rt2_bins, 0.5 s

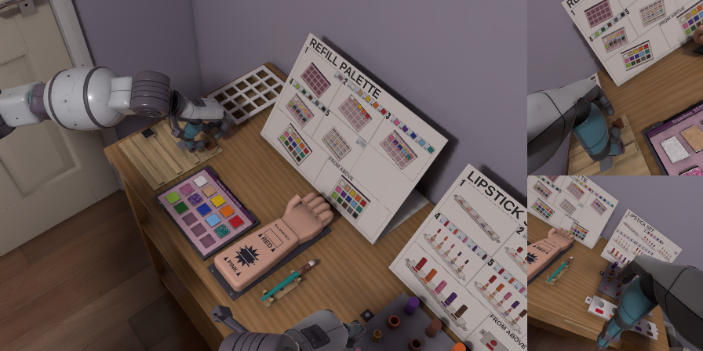R 626 -298 182, 0 0 -100, 100 0 0, 119, tips 21 -14 152, 30 130 154, 6 130 155. L 771 315 31, -1 0 -100, -100 -7 1, 16, tips 24 -32 133, 26 -84 135, 9 -54 93. Camera 402 -493 1083, 33 49 -81, 83 -55 0

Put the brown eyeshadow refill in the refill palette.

0 128 128 128 128 128 128 0 128 128 128 128 128 128 128 128 128 126 126 118 126 127 130 219 128 128 128 128 128 128 128 128 128
